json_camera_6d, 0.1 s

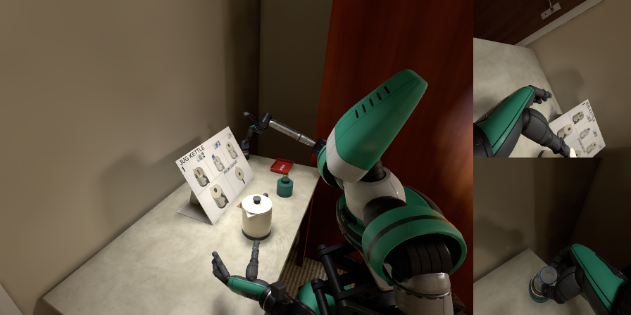R 56 -98 1453, -45 78 43, 7 -46 89, 23, tips 15 19 124, 15 70 125, 6 44 63, -10 42 57, -22 42 51. L -1 254 661, -15 -57 81, 95 -30 -4, 96, tips 15 12 123, 21 -106 124, 4 -106 125, -13 -107 122, -28 -104 102. Base. Camera 705, -2 -89 -46
{"right": {"position": [0.056, -0.098, 1.453], "rotation": [-0.890, -0.429, -0.154, 0.066, -0.456, 0.887], "gripper": 0.023, "thumb": [0.015, 0.019, 0.124], "index": [0.015, 0.070, 0.125], "middle": [0.006, 0.044, 0.063], "ring": [-0.010, 0.042, 0.057], "little": [-0.022, 0.042, 0.051]}, "left": {"position": [-0.001, 0.254, 0.661], "rotation": [-0.270, -0.764, -0.585, 0.952, -0.304, -0.043], "gripper": 0.096, "thumb": [0.015, 0.012, 0.123], "index": [0.021, -0.106, 0.124], "middle": [0.004, -0.106, 0.125], "ring": [-0.013, -0.107, 0.122], "little": [-0.028, -0.104, 0.102]}, "base": [0.000, 0.000, 0.000]}

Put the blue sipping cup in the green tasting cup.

{"right": {"position": [0.051, -0.097, 1.453], "rotation": [-0.890, -0.429, -0.155, 0.066, -0.456, 0.887], "gripper": 0.007, "thumb": [0.016, 0.034, 0.121], "index": [0.016, 0.056, 0.121], "middle": [0.007, 0.044, 0.063], "ring": [-0.010, 0.042, 0.056], "little": [-0.021, 0.042, 0.051]}, "left": {"position": [-0.001, 0.254, 0.662], "rotation": [-0.270, -0.764, -0.585, 0.952, -0.304, -0.043], "gripper": 0.096, "thumb": [0.015, 0.012, 0.123], "index": [0.021, -0.106, 0.124], "middle": [0.004, -0.106, 0.125], "ring": [-0.013, -0.107, 0.122], "little": [-0.028, -0.104, 0.102]}, "base": [0.000, 0.000, 0.000]}
